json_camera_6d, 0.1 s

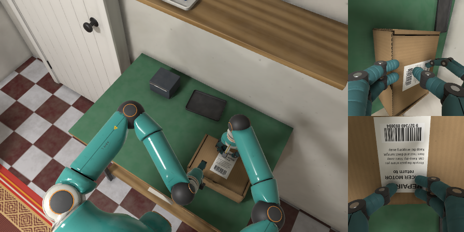R 225 149 1152, 1 51 86, -87 -41 26, 27, tips 0 -22 146, 12 22 147, -12 21 146. L 103 212 1073, 32 -9 94, 38 -90 -22, 20, tips 0 19 145, 12 -19 147, -12 -19 147. Base. Camera 2007, 0 -51 -86
{"right": {"position": [0.225, 0.149, 1.152], "rotation": [-0.487, 0.752, -0.443, -0.873, -0.413, 0.260], "gripper": 0.027, "thumb": [0.000, -0.022, 0.146], "index": [0.012, 0.022, 0.147], "middle": [-0.012, 0.021, 0.146]}, "left": {"position": [0.103, 0.212, 1.073], "rotation": [-0.869, -0.424, 0.253, 0.376, -0.901, -0.218], "gripper": 0.020, "thumb": [0.000, 0.019, 0.145], "index": [0.012, -0.019, 0.147], "middle": [-0.012, -0.019, 0.147]}, "base": [0.000, 0.000, 0.000]}

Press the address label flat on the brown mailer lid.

{"right": {"position": [0.222, 0.152, 1.146], "rotation": [-0.488, 0.749, -0.448, -0.873, -0.410, 0.265], "gripper": 0.029, "thumb": [0.000, -0.023, 0.146], "index": [0.012, 0.022, 0.147], "middle": [-0.012, 0.025, 0.148]}, "left": {"position": [0.075, 0.194, 1.078], "rotation": [-0.838, -0.470, 0.278, 0.426, -0.881, -0.206], "gripper": 0.020, "thumb": [0.000, 0.019, 0.145], "index": [0.012, -0.019, 0.147], "middle": [-0.012, -0.019, 0.147]}, "base": [0.000, 0.000, 0.000]}
